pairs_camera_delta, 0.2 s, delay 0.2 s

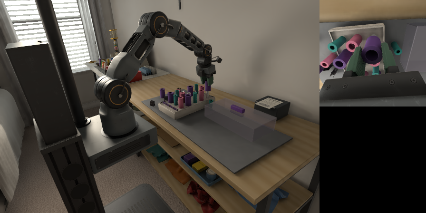R 275 -142 1083, 26 80 54, 61 29 -74, 35. Base. Camera 510, -8 -90 -43

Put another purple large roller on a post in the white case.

position x=+2 y=+28 z=+13 rotation rx=+0.0 ry=+0.0 rz=-0.1 grip=-6 | base forward=+0 left=+0 turn_left=+0.0
